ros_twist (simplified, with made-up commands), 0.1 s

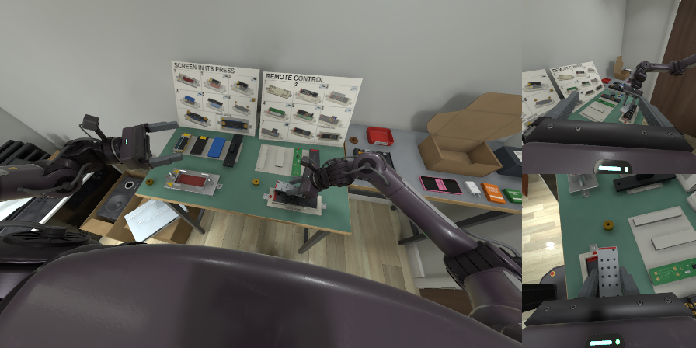R 458 -42 70, 10 59 -80, 99 -16 0, 39. L 408 305 313, 49 -87 -7, -87 -49 -3, 110. Base. Camera 123 14 664, 53 10 -84, 18 -98 0

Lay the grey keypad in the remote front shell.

right_twist: {linear: {x: -0.062, y: -0.026, z: -0.027}, angular: {x: 0.01, y: 0.00, z: 0.37}}
right_gripper: {position: 0.035}
left_twist: {linear: {x: 0.000, y: 0.000, z: 0.000}, angular: {x: 0.00, y: 0.00, z: 0.00}}
left_gripper: {position: 0.110}
cmd_vel: {linear: {x: 0.000, y: 0.000}, angular: {z: 0.00}}
